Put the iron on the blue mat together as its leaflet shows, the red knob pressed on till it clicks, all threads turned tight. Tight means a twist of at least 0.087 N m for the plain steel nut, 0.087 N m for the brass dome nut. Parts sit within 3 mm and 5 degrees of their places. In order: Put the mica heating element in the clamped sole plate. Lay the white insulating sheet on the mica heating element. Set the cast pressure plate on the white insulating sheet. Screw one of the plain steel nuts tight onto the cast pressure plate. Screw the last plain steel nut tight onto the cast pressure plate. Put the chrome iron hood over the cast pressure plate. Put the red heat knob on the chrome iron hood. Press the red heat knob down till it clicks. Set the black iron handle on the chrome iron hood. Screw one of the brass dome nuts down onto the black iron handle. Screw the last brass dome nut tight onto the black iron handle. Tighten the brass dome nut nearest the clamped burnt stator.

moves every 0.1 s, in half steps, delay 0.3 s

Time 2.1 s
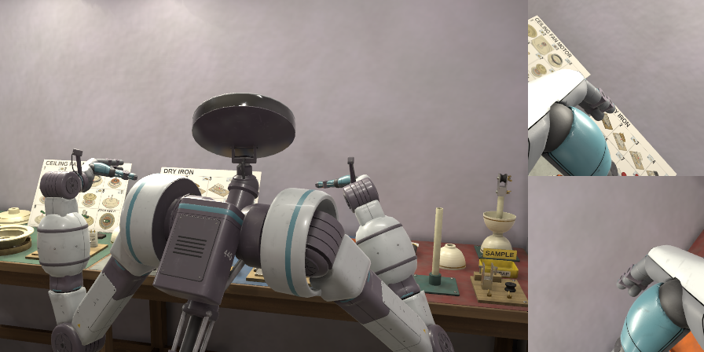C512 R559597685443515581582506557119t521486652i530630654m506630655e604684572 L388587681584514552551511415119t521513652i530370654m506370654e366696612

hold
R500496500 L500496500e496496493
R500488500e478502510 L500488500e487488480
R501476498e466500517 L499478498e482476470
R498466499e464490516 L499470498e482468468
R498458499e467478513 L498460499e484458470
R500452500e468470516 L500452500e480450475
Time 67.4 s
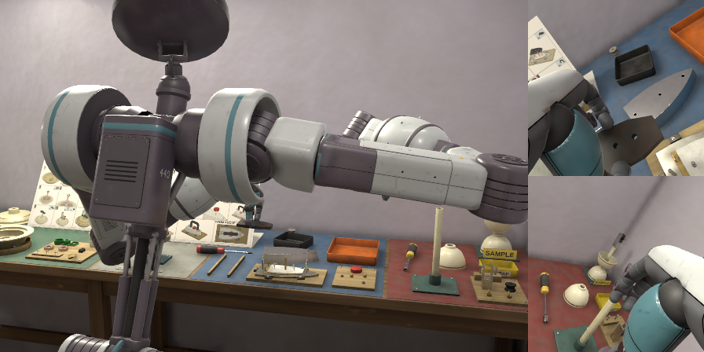C512 R592588630521595522576470557061t521517653i534599654m509599654e611560499 L499633680500600491478491403030t525477638i525409638m509444579e394634640

L547540476e516492509
L530542484498500499500e503498503
L517540492e498506493
L511538493e496512486
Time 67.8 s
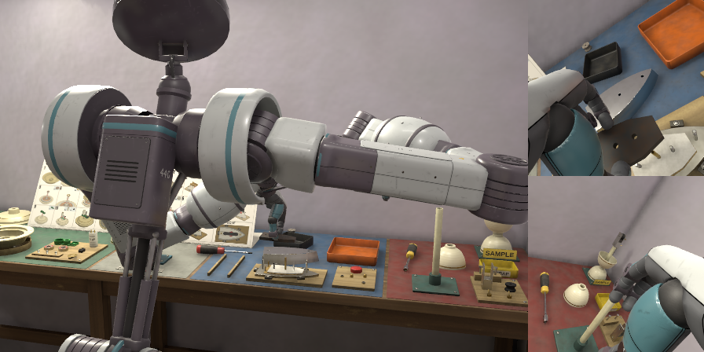C512 R592588630521595522576470557061t521517653i534599654m509599654e611560499 L513641673499599486479486403030t525477638i525409638m509444579e405634640

L506522495e495508490
Li503522492e497504497
hold
hold
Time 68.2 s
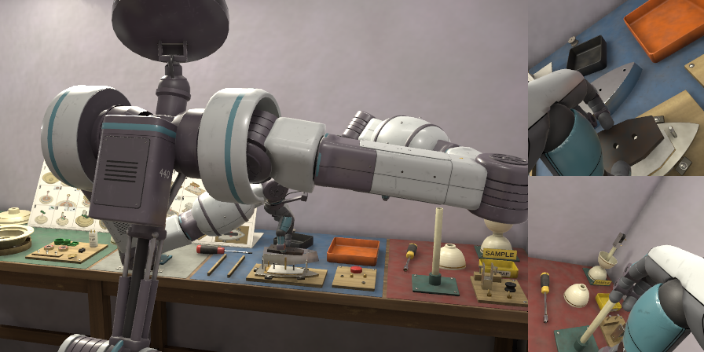C512 R592588630521595522576470557061t521517653i534599654m509599654e611560499 L516650671499599485479485403030t525477638i525409638m509444579e405636638

hold
hold
L499500498504500495500
L499502498507500490500
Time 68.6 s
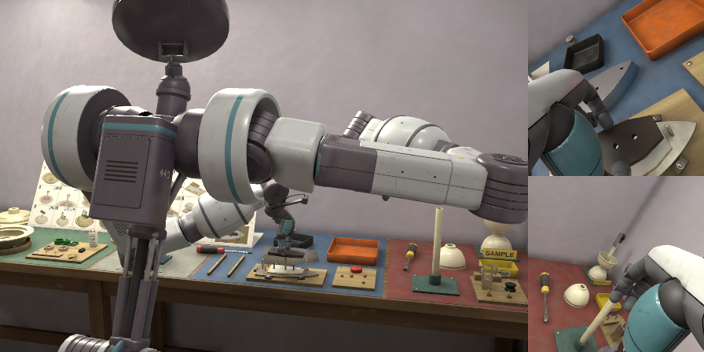C512 R592588630521595522576470557061t521517653i534599654m509599654e611560499 L516650671499599486479486403030t525477638i524409638m509444579e405636638

L497502497
L499498498501500496500
hold
hold
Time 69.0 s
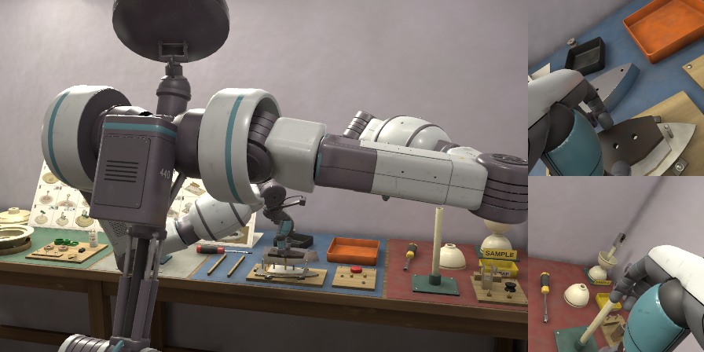C512 R592588630521595522576470557061t521517653i534599654m509599654e611560499 L516651671504599489478490403030t525477638i524409638m509444579e402638636

hold
L500500500
L500502500
L500504500501500498500
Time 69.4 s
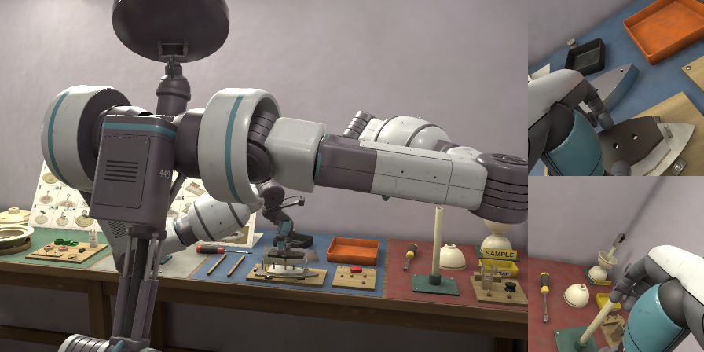C512 R592588630521595522576470557061t521517653i534599654m509599654e611560499 L517651671504599489478490403030t525477638i524409638m509444579e402638636

L500504500
L498506499
L500508500
L500508500
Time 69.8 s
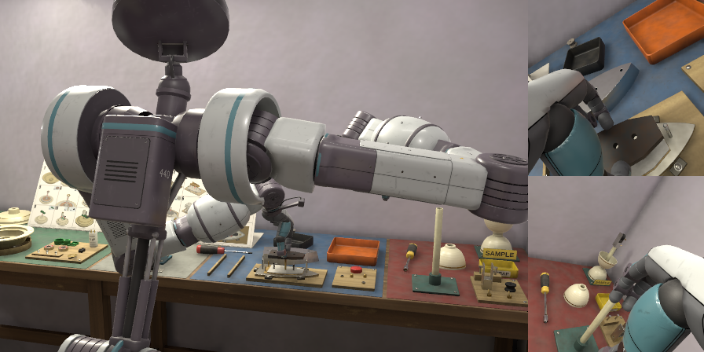C512 R592588630521595522576470557061t521517653i534599654m509599654e611560499 L517652671505599489478490403030t525477638i524409638m509444579e401638635

L500506500
L500506500
L500508500
L500508500
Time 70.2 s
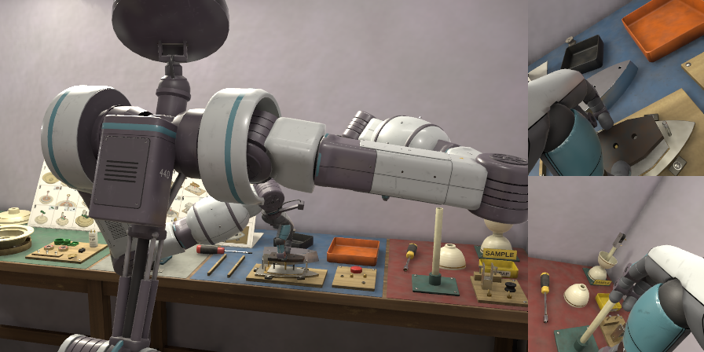C512 R592588630521595522576470557061t521517653i534599654m509599654e611560499 L517655671505599489478490403030t525477638i524409638m509444579e400639635

L500508500
L500508500
L498508499
L498508499
